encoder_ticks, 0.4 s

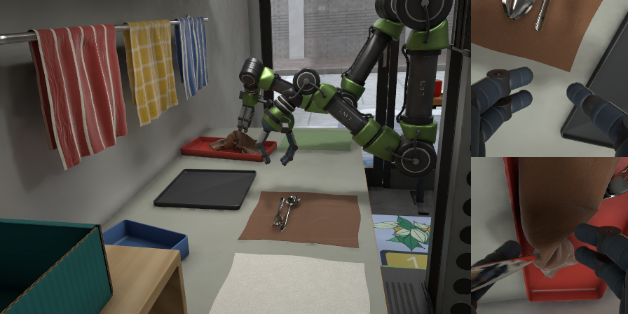R joints -12 23 97 -45 -112 -88, 626 -183 98, 24 0 -97, 8 100 2, 47, tips 0 -34 146, 12 30 147, -12 30 147. L joints -5 -7 138 -14 -88 -164, 450 225 112, 9 0 -100, 96 28 8, 30, tips 0 24 145, 12 -23 146, -12 -23 147. Torso joints 549. Base. Camera 284 1332 515, 24 -91 -33, -97 -23 -6
1915,2313,3147,1541,775,1042,47,0,-34,146,12,30,147,-12,30,147,1991,1970,3621,1887,1049,185,30,0,24,145,12,-23,146,-12,-23,147,549,0,0,2048

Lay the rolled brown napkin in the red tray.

1912,2294,3169,1539,771,1042,46,0,-33,146,12,30,147,-12,29,147,1991,1969,3621,1886,1049,185,30,0,24,145,12,-23,146,-12,-23,147,549,0,0,2048
